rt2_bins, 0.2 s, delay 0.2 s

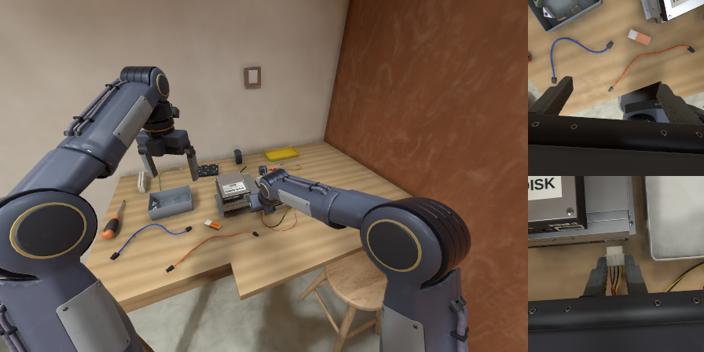R 576 88 38, 45 25 -86, 48 -88 0, 22. L 467 311 243, 0 0 -100, 0 -100 0, 110. Base. Camera 61 12 532, 82 10 -56, 12 -99 0

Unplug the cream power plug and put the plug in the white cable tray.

0 127 127 128 128 128 128 254 128 128 128 128 128 128 0 128 128 128
